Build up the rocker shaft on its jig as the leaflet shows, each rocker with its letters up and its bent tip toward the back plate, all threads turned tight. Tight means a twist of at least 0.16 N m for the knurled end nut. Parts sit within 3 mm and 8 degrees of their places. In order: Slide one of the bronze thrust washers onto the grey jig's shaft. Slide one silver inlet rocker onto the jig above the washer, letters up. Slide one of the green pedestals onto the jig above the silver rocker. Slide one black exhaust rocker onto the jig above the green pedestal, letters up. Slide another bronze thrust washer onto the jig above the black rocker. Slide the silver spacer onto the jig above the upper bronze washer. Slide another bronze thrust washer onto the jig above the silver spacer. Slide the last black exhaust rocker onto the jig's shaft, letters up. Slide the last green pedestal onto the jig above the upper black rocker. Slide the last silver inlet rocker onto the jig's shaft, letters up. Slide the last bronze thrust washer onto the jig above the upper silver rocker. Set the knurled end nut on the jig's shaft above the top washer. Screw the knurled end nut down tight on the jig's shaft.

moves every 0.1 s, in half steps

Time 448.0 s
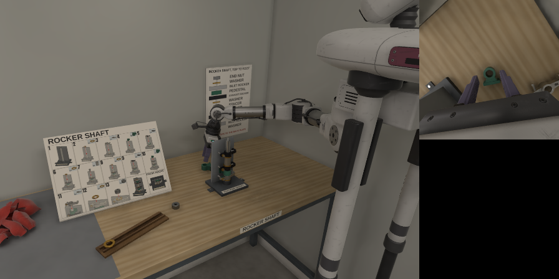C523 R496656558476597497487500599046e598591540

R496534500
R497542499
R497540499
R497532499
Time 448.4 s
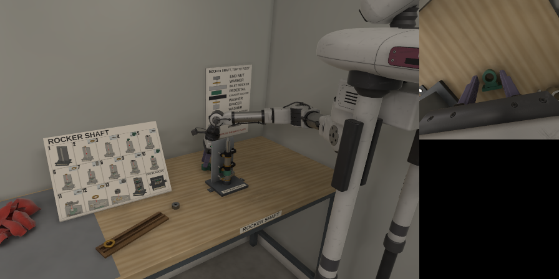C523 R495663558476597497486500599046e597595540

R500526500
R501516502
R500508500
hold
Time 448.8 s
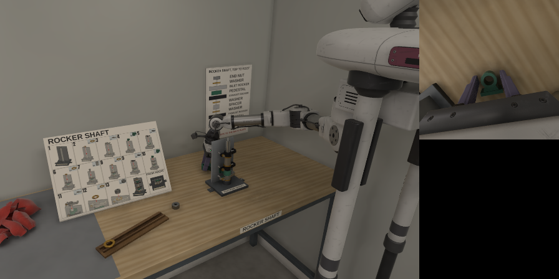C523 R495668558476597497486500599046e596597539

hold
R500500500500498500478
hold
hold
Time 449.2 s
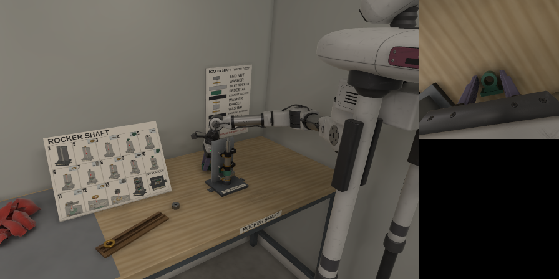C523 R495668558476597497485500599046e596597539

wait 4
R500500500500500500492
hold
hold
R503478501
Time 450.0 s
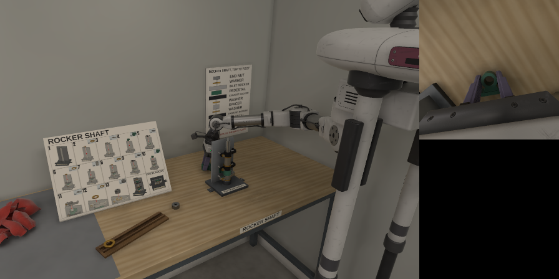C523 R495668558476597497485500599031e596597539

R504452499500498500500
R507432495501486497500
R509424490504472494500e501466504
R511422485506460493500e503466503
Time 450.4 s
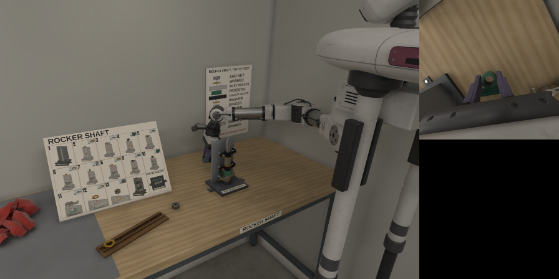C523 R496655557478597496475499597031e597591540

R516426479506448493500e503460503
R517430476504442494500
R515430477503442492500
R515432477503442492500
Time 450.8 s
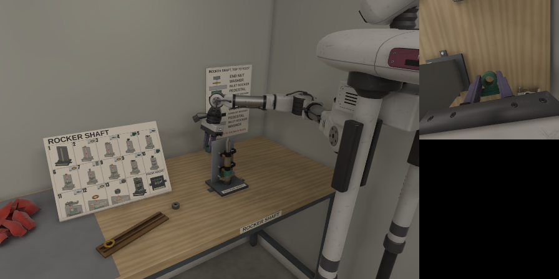C523 R500642553484598492443497582031e597583541

R515430477502442495500
R515432477500440496500
R515432477500440496500
R517434476499442496500
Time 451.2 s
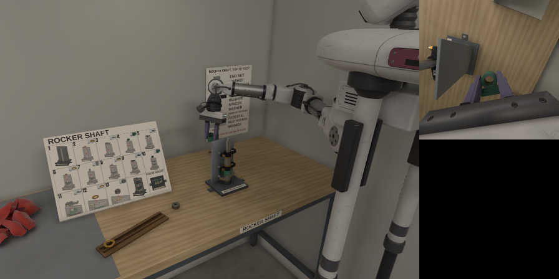C523 R503625548493599488410499544031e596575540

R518436474497442497500
R521444471497442497500
R523452465497442497500
R525462460495440498500e507464495
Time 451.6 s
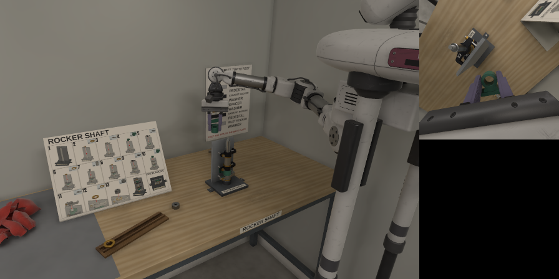C523 R507614542500599485400501508031e595570540

R528472457493442498500e507462495
R533482451491442499500e515462494
R536490450491444499500e520476497
R532496456491456499500e513492499
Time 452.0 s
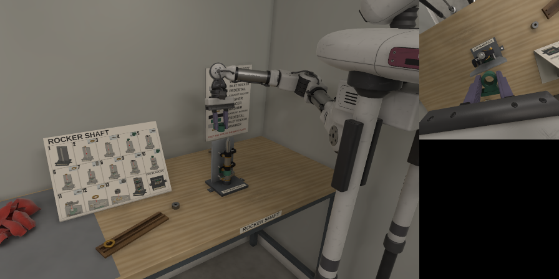C523 R515609531510598481408501460031e599562539

R523500465493468498500e510492498
R513500482496482500500e506490498
hold
hold
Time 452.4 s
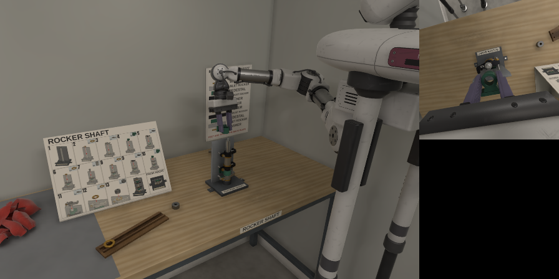C523 R518609527513597479416500446031e600561538

hold
R510502481
R519506467500498500500
R517516472
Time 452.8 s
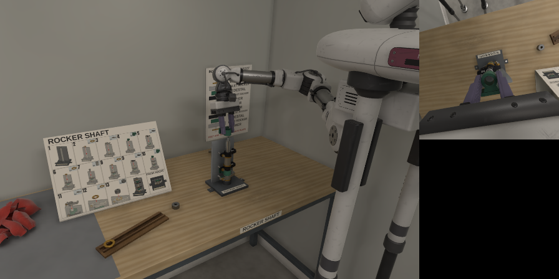C523 R520610522513597480416500445031e602561539

R508526486
R500526496500500500500
R500520500
R500516500
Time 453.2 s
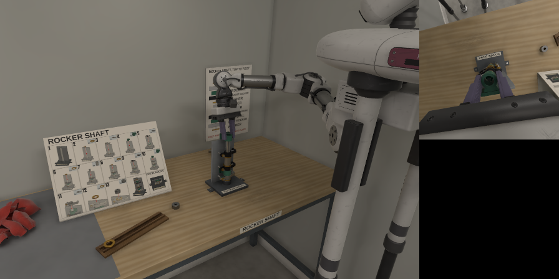C523 R521615521513597480416500445031e603564539

R500522500
R500540500
R500552500
R500544500
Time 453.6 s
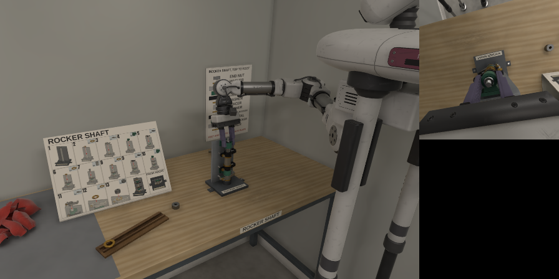C523 R521624521513597480416500445031e603568540

R499530498
R499514498
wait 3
R499500498500500500510
hold
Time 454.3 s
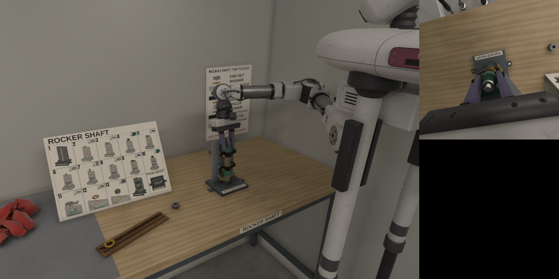C523 R521627521513597480416500445031e603570540

hold
hold
R500498500
hold
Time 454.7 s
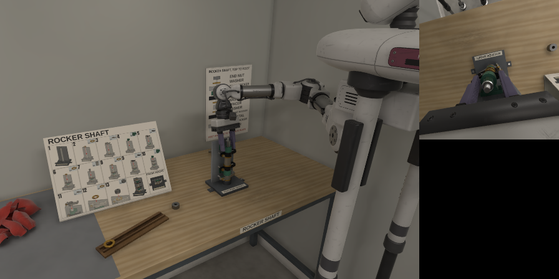C523 R521627521513597480416500445041e603570540

hold
hold
hold
R515492477
R528482457500502500540
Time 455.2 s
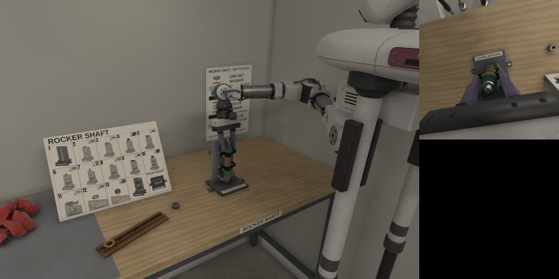C523 R522626520513597480416500445041e604570540

R534464459503512501540
R529450480503524503540
R510446532504540505540
R488450582504554505540e529466491
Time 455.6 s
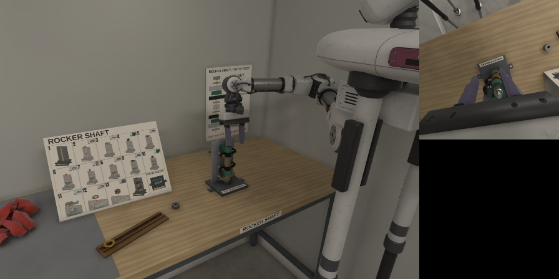C523 R527617517507598481408499461054e613564539

R476470606502562506540
R476496610500562506528
R476526610498562507500
R476548610498562507500
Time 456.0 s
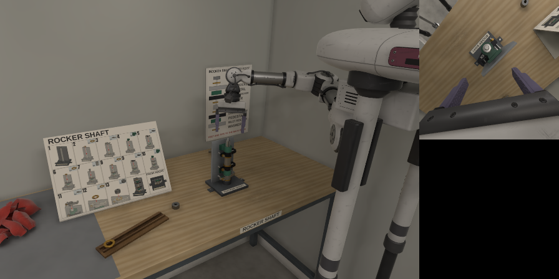C523 R522615540494598480400495506096e615563539

R477566607497562508500
R477576607495562508500
R477580607492560507500
R475582608490560508500
